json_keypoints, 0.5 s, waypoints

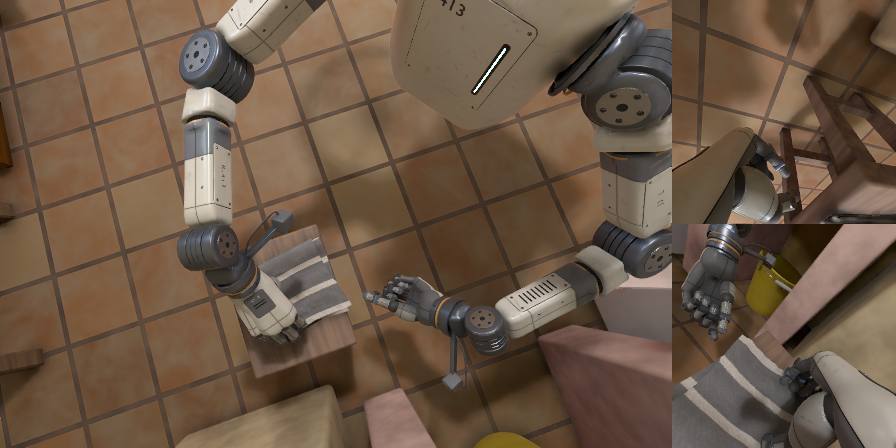R 524 -1 323, 2 4 -100, 32 95 4, 60, tips 15 9 124, 21 84 126, 4 84 125, -13 85 122, -28 86 110. L 418 120 269, 37 -92 -16, 22 -9 97, 7, tips 15 -31 124, 16 -62 125, 6 -44 74, -10 -40 66, -21 -39 59. Camera 431 51 977, -12 -10 -99, -60 80 -1
{"right": {"points": [521.3, -5.6, 443.4, 511.0, -38.8, 321.7, 536.5, 37.1, 325.2], "thumb": [15.1, 9.1, 124.1], "index": [21.2, 84.2, 125.5], "middle": [3.7, 84.2, 125.2], "ring": [-12.6, 84.6, 121.7], "little": [-27.8, 86.5, 109.6]}, "left": {"points": [373.5, 229.9, 288.3, 420.5, 118.9, 281.5, 414.6, 121.2, 255.6], "thumb": [15.0, -31.2, 124.3], "index": [15.7, -62.2, 125.2], "middle": [6.5, -43.6, 74.5], "ring": [-9.8, -40.3, 66.1], "little": [-21.4, -38.8, 59.3]}}

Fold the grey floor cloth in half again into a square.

{"right": {"points": [522.8, -6.5, 437.1, 512.2, -39.7, 315.5, 538.2, 36.1, 319.0], "thumb": [15.2, 8.8, 124.1], "index": [21.2, 84.7, 125.5], "middle": [3.7, 84.4, 125.2], "ring": [-12.6, 84.8, 121.7]}, "left": {"points": [373.5, 229.9, 288.3, 420.5, 118.9, 281.6, 414.6, 121.2, 255.6], "thumb": [15.1, -30.7, 123.9], "index": [15.5, -62.0, 125.1], "middle": [6.4, -43.6, 73.9], "ring": [-9.8, -40.4, 65.5], "little": [-20.9, -39.0, 59.1]}}
